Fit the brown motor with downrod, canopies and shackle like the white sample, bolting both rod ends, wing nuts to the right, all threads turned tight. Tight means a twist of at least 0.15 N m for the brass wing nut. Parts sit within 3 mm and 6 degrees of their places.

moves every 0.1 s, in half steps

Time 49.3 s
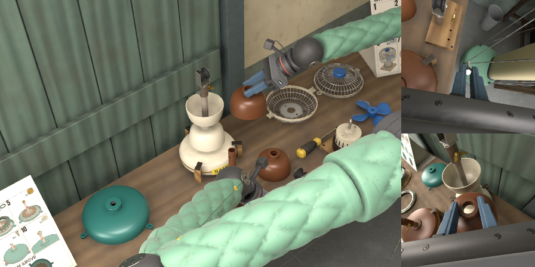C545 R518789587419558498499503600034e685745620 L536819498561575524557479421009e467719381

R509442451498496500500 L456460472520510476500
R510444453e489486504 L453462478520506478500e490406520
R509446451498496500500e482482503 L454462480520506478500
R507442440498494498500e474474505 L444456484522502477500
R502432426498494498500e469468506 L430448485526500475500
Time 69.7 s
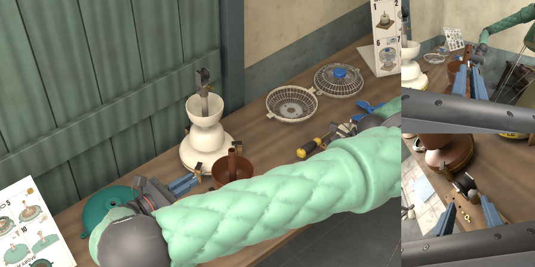C545 R566838542423561481483510598046e720777603 L481784498579500561561500421009e466693381

R509530504e519536472
R502506502505498503500e499510494
Re492500501
R502496500500500500500
hold
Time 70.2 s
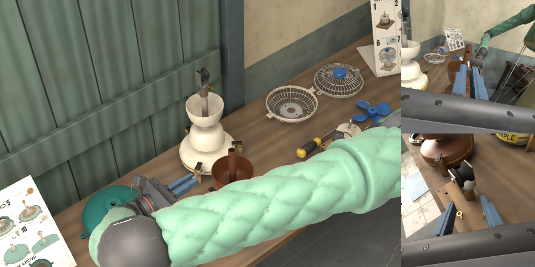C545 R566842543420558484480500598046e724782599 L481785498579500561561500421009e466693381

R495504497500500500496
R477516494e470522491
R458528492500498502495e459542477
R449536489500496502500e457554465
R453530490e461552465
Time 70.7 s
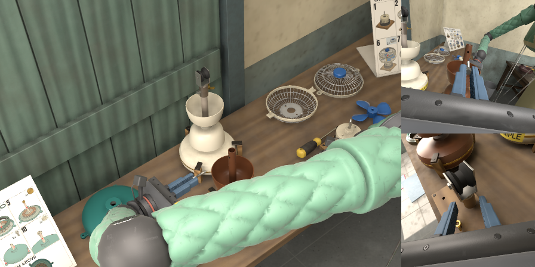C545 R559848541420557483479500598040e718789594 L481785498579500561561500421009e466693381

R472520493e474538472
R489508498e485520485
hold
hold
R502498500500500500460
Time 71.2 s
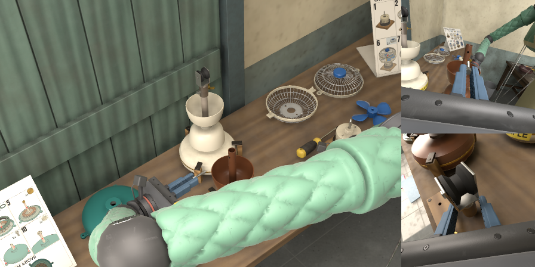C545 R554851540420557482478500598040e716795590 L481784498579500561561500421009e466693381

R502498498
hold
hold
hold
hold
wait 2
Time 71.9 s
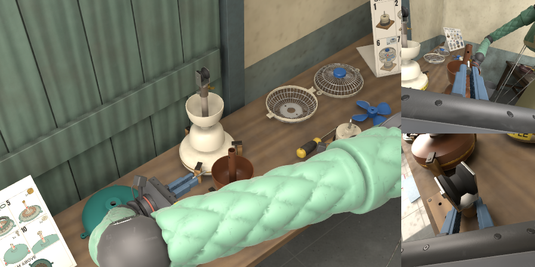C545 R554851540420557482478500598026e716795590 L481785498579500561561500421009e466693381

R502472500e501506494
R500444498e500502498
R490414492502492502500
R477398486506484501500
R457386476508470500500e424444559
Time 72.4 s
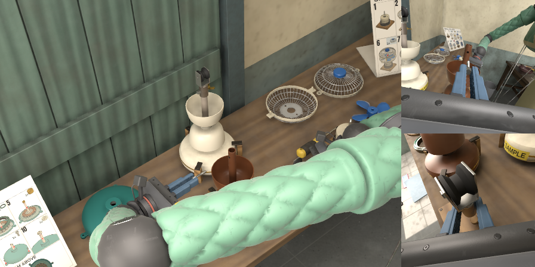C545 R552836539421557479473498596026e713791594 L481784498579500561561500421009e466693381

R441384466510460500500e408462542
R436386461513456502500e394452544
R438386461513456502500e381416559
R438384463513456502500e370386567
R438384463513456502500e367376560
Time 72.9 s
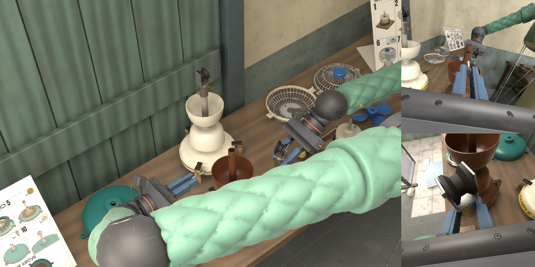C545 R535807529433560458440488579026e687773607 L481785498579500561561500421009e466693381

R438386463512456500500e367384541
R440390462512456500500
R431390460514450501500
R427404457514446501500
R420420456516444501500
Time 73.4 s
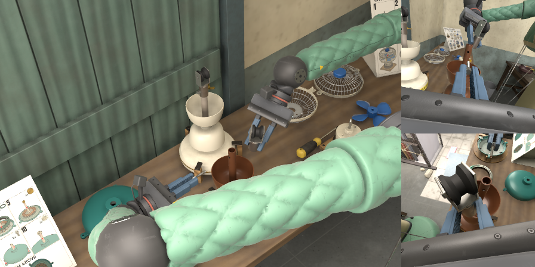C545 R517779519455567441412479543026e653747612 L481785498579500561561500421009e466692381

R427442457514448501500
R456476472509466502500
R488506490
R506512501
R509502502
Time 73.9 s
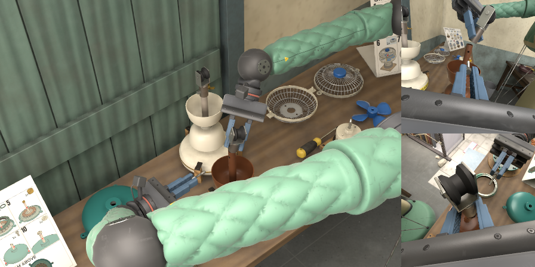C545 R506775513471571436404477518026e636743606 L481785498579500561561500421009e466692381

hold
hold
hold
hold
R502496500
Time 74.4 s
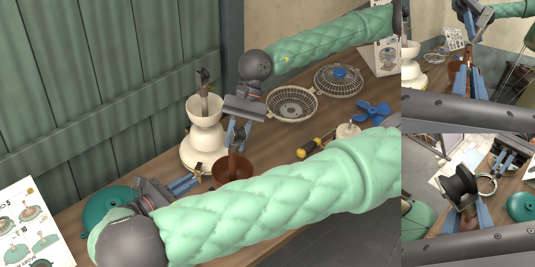C545 R506775513470571436404477518026e636743606 L481785498579500561561500421009e466692381

R502496500
hold
hold
hold
hold
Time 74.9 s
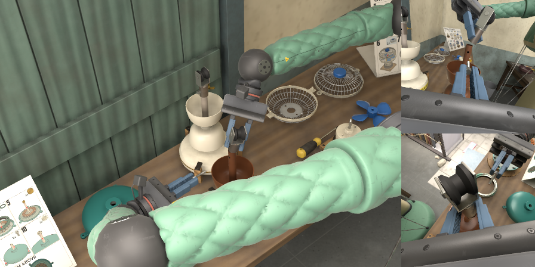C545 R506775513470571436405476518026e636743606 L481785498579500561561500421009e466692381

R502500500
R504504501502498500500
R504506501
R503504504500498500500
R499500506
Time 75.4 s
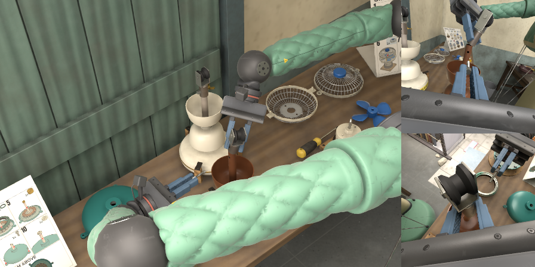C545 R506777514471571436404477517026e636743605 L481785498579500561561500421009e466692381

R498498509
R497498507497500496500
R500500502491500494500
R502502500486500488500
R502504500481500487500
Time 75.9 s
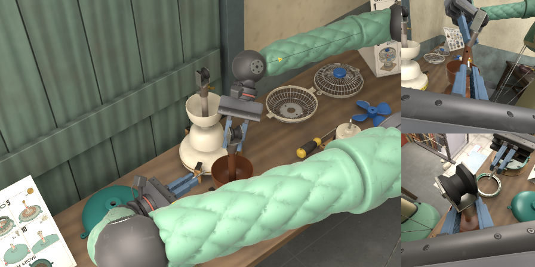C545 R505778515476568431403484518026e635746604 L481785498579500561561500421009e466692381

R502502500481500487500
R504504499481498487500
R504504499486496488500
R504506499488494490500
R504506499490490492500
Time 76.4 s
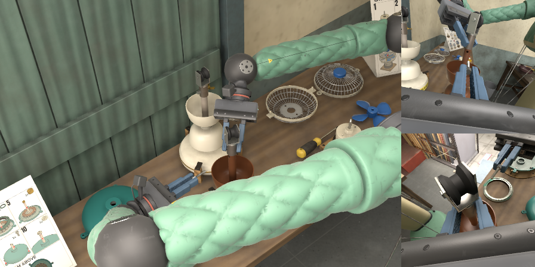C545 R505780516485560421401497516026e634753600 L481785498579500561561500421009e466692381

R504504497493484493500
R506502497495478497500
R506502497498472498500
R506502499500470500500
R506502497502470500500
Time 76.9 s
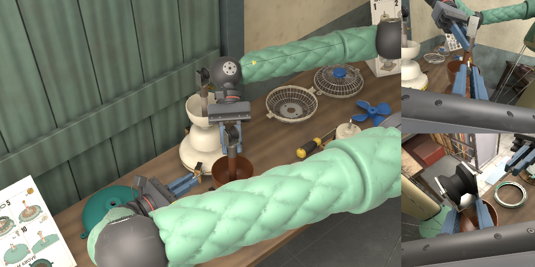C545 R505782515505557418400500494026e626754595 L481785498579500561561500421009e466692381

R506502499500478500500
R506502499500482500500
R506504499500484500500
R506500497500482500500
R504500499500480500500
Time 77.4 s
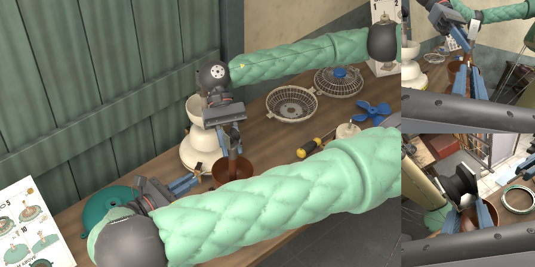C545 R506783515520557420403500476026e620753591 L481785498579500561561500421009e466692381

R504500499502486500500
R502504500502496500500
R504508499500504502500
R504510499500508502500
R504508499500508500500
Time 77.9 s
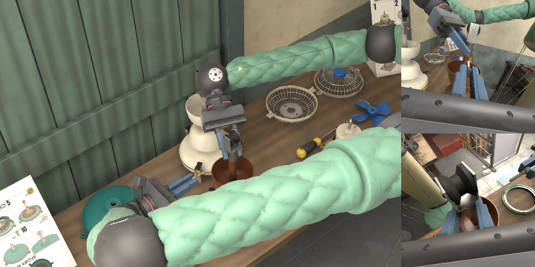C545 R506785515520558421403500476026e619753590 L481785498579500561561500421009e466692381

R502508500500506500500
R502506498500504500500
hold
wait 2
R504496499
hold
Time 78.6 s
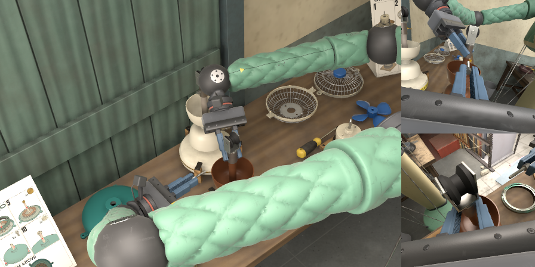C545 R506787515518557420402500478026e620754590 L481785498579500561561500421009e466692381

hold
hold
R504496499500500500524
hold
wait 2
R502496500
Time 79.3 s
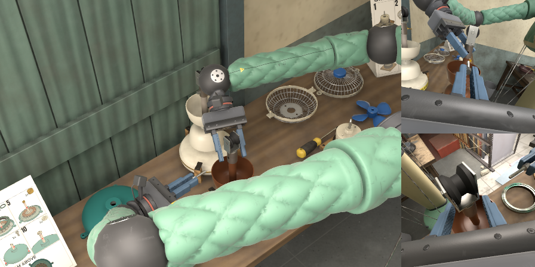C545 R506787515518557420402500478050e620754590 L481785498579500561561500421009e466692381

R499480514
R496460535500502500494
R503466550511512496500
R516492554527522491486
R530524551540534486500 L513496506
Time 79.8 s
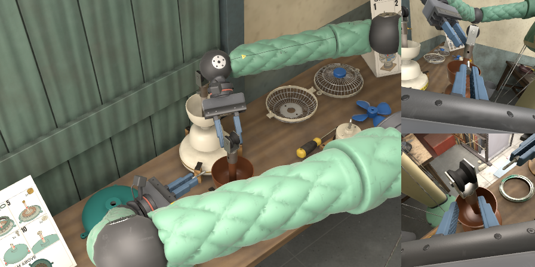C545 R506782524514564424401505486036e623747596 L481785498579500561561500421009e466692381

R541548545548540483496 L523496512
R552566537550544482500 L530496519
R563574531552544482496 L535498522
R578586524551544480500 L537498524
R588590516549542481496 L537498524
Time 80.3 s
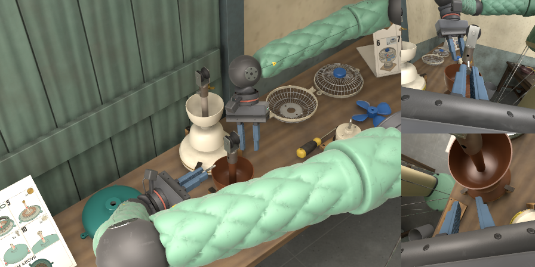C545 R520800534503590457406518530028e634733608 L488785504579500561561500421009e466695381

R598596510546540483500 L535498522502500500500
R599592506540536486500 L528498517
R604590499538532485500 L518496511
R605590494536530485500
R605590494536530487500
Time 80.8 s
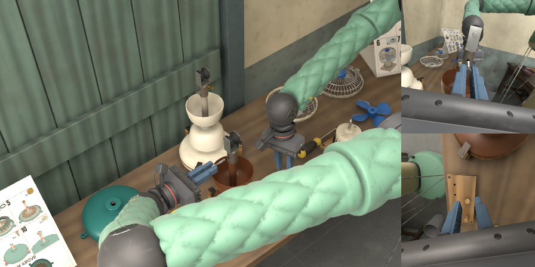C545 R546825536507599491424511564024e638728611 L494785508579499561561500421009e466699382

R604588492534530487500
R590572493528526489500
R576560494524522489500
R544534498515512493500
R520514498
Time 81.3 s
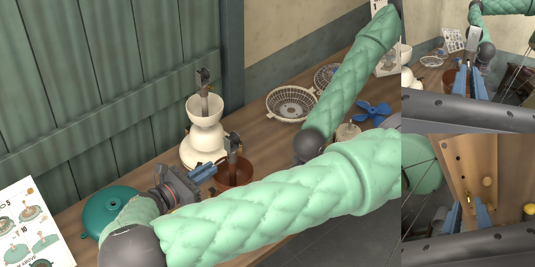C545 R567844535516598512439500580024e637734609 L493785508579499561561500421009e466699382

Re491498496
hold
hold
hold
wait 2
R504496499 L504498497
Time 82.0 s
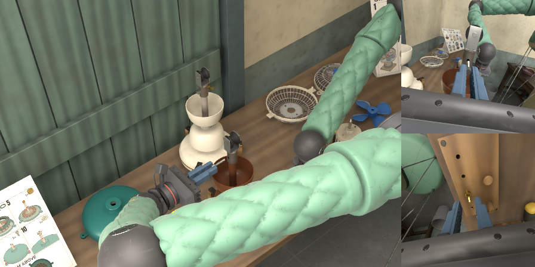C545 R567844535517598513439500580024e636733609 L493785508579499561561500421009e466699382

hold
L502496498
hold
hold
R502500500
R504502501 L506498501
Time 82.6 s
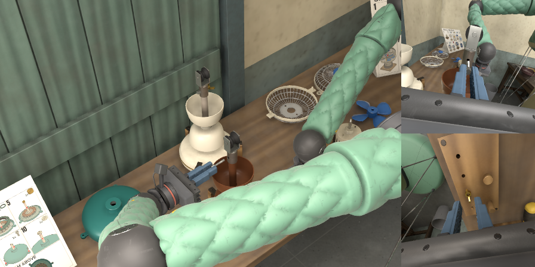C545 R567844535517598513439500580024e637733609 L493785508579499561561500421009e466699382

R504506501 L509498502498500500500
R504508501 L511496504498502502500
R504508501 L511496504498502502500
R504508501 L511496504
R504508501 L509496504
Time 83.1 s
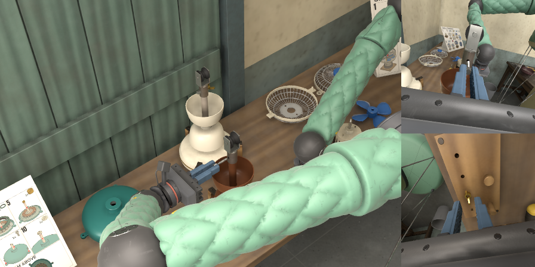C545 R568847536517598513439500580024e637735609 L495785509580501560560499420009e465700382

R504508499 L509496504
R504508499500500502500 L511496504
R504508501 L511496504
R504508501 L511496504
R506510501 L511496504
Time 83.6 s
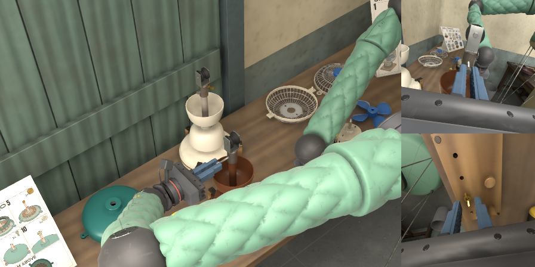C545 R568849536516598513439500580024e638736609 L497785511580501560560499420009e465701382

R506510501 L511496504
R504510501 L511496504
R504508501 L511496506
R504508501 L511496506
R504508501 L511496504
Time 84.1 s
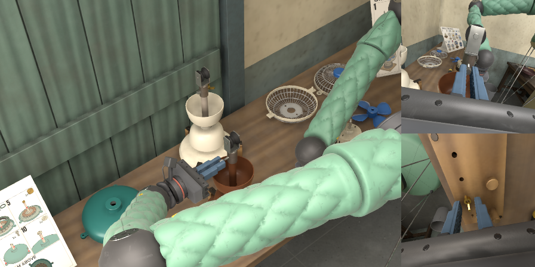C545 R569852536516598513439500580024e638738608 L499785512580501560560499420009e465703382

R504506499 L511496504
R502502500 L511496506
R502498500500500500476 L513498506
L513498506
L513496504
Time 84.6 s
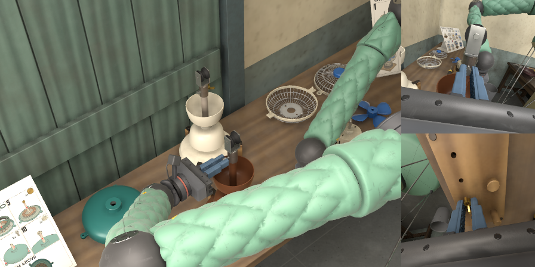C545 R569854537517598513439500580012e638739608 L501785514580501560560499420009e465705382

L511496504
L509496502
L506496501
hold
hold
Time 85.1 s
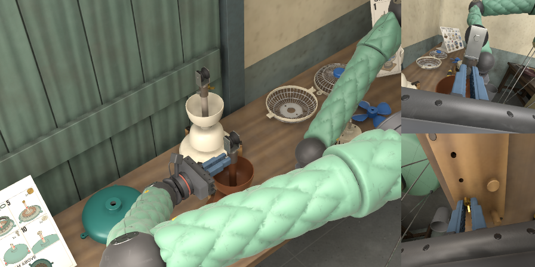C545 R569854537517598513439500580012e638739608 L502785515580501560560499420009e465705382

R502480500
R498458498499500504500
R475436495492496522500
R449422487483490540500
R432416486477488551500e561482531
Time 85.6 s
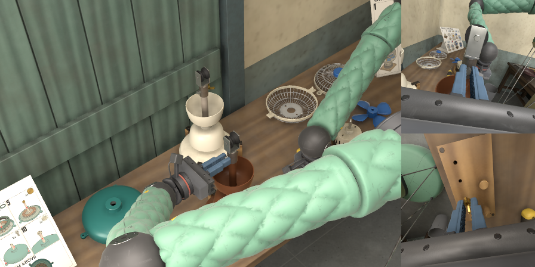C545 R563842535502600507437496578012e644734612 L502785515580501560560499420009e465705382

R426414485474486558500e568496528
R424412484473486560500e574510525
R422410484473486562500e575524518
R423408482473486562500e569534511
R426406484473486560500
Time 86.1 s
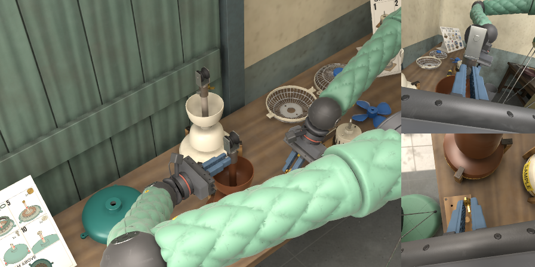C545 R543819532453586482434480572012e662736618 L502785515580501560560499420009e465705382

R426406484473486560500
R426402484471486562500e542554494
R430402483473486562500e526552489
R432402484473486562500
R434410484474486558500
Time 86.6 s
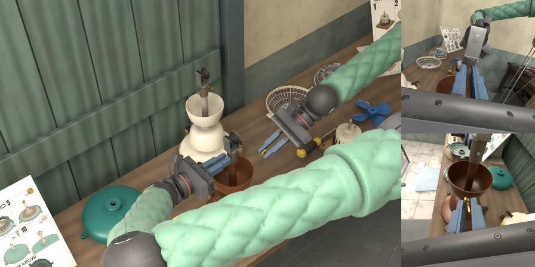C545 R524795527422544457440463571012e673749617 L502785515580501560560499420009e465705382

R440424483477488551500
R456460484484492534500
R477494486493498516500
R492506491
L506496499
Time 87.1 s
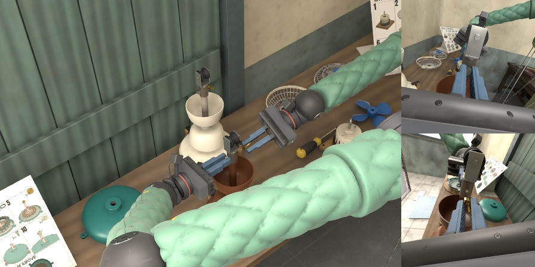C545 R514787524416519448446457572012e670758612 L502785515580501560560499420009e465705382

hold
hold
hold
R492494491
R483492485
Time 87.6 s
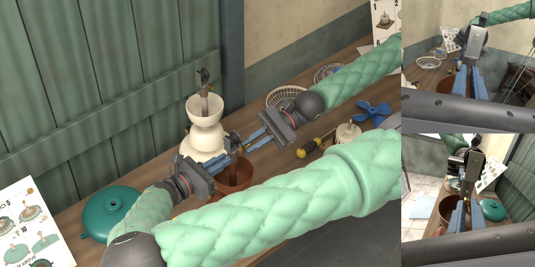C545 R513786524416519448446458573012e669759612 L503785515580501560560499420009e465705382

R483494485
R490496488
R495496493
R497496493
R499498494
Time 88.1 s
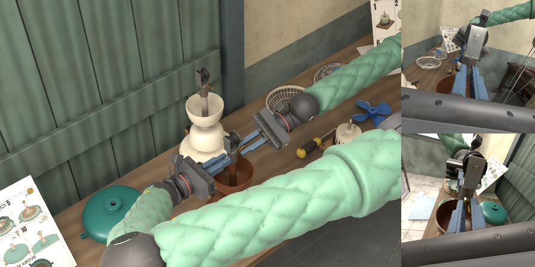C545 R509786521416519448446457572012e665760610 L503785515580501560560499420009e465705382

R499498494
hold
R501498496495500497500
R503498495472500479500
R505498495448500461500
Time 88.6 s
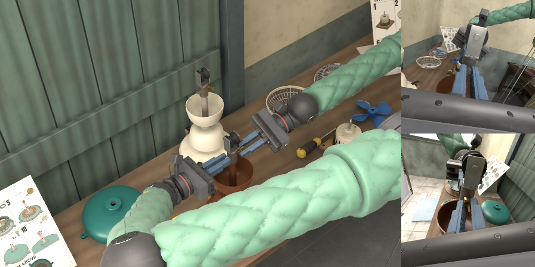C545 R509786520418519447444467575012e664757611 L502785515580501560560499420009e465705382

R505496495436500451500e423338535
R505498495436500451500e413324525
R508496499450500461500 L504496499500500502500
R511496502467500474500
R511496502485500487500
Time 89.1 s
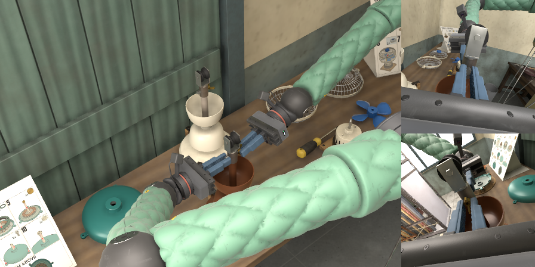C545 R510786520425520437442526577012e650724617 L503785515580501560560500420009e465705382

R509496502495500495500
hold
R504498501
hold
R504496497
